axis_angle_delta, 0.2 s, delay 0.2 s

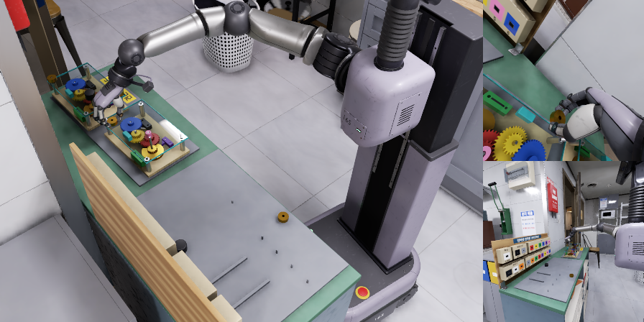R 624 -403 116, 0 0 -100, 100 3 0, 19, tips 13 23 104, 20 53 106, 5 55 105, -9 36 47. Base. Camera 845 648 1054, -35 -58 -74, -85 52 0

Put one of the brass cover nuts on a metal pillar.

position: 0.2 -5.8 -1.1; rotation: -0.40 -0.67 -0.63 0.6; gripper: 0.4; thumb: 0.1 1.9 -0.6; index: -0.2 -1.1 -0.3; middle: 0.0 -1.0 -0.4; ring: 0.0 0.0 0.0
base: 0.0 0.0 0.0
